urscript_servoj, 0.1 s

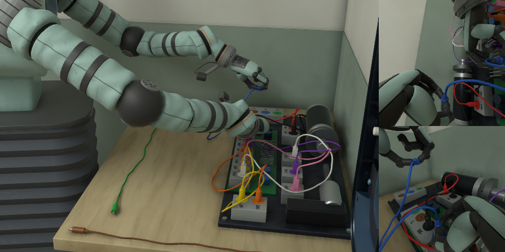R joints 55 36 -68 66 115 -23 19, 571 -51 898, -15 72 -67, 98 19 -2, 2, tips 15 29 91, 15 49 93, 6 38 53. L joints 49 19 -42 85 25 -60 18, 616 18 998, 60 17 -78, -58 76 -28, 2, tips 15 -27 91, 15 -47 92, 6 -37 53. Torso joints 329. Base. Camera 271 -1317 1484, 10 91 -40, 99 -11 1
servoj([0.9571, 0.6364, -1.1820, 1.1571, 2.0064, -0.4053, 0.3387]) # right
rq_move(250) # right
set_thumb([0.015, 0.029, 0.091]) # right
set_index([0.015, 0.049, 0.093]) # right
set_middle([0.006, 0.038, 0.053]) # right
servoj([0.8608, 0.3361, -0.7331, 1.4773, 0.4443, -1.0481, 0.3202]) # left
rq_move(247) # left
set_thumb([0.015, -0.027, 0.091]) # left
set_index([0.015, -0.047, 0.092]) # left
set_middle([0.006, -0.037, 0.053]) # left
set_torso([0.329])
set_base([0.000, 0.000, 0.0000])

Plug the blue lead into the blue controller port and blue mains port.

servoj([0.9454, 0.6281, -1.1756, 1.1485, 2.0081, -0.4033, 0.3236]) # right
rq_move(254) # right
set_thumb([0.019, 0.058, 0.068]) # right
set_index([0.023, 0.020, 0.066]) # right
set_middle([0.006, 0.037, 0.054]) # right
servoj([0.8629, 0.3356, -0.7328, 1.4746, 0.4455, -1.0472, 0.3195]) # left
rq_move(255) # left
set_thumb([0.017, -0.046, 0.079]) # left
set_index([0.020, -0.029, 0.079]) # left
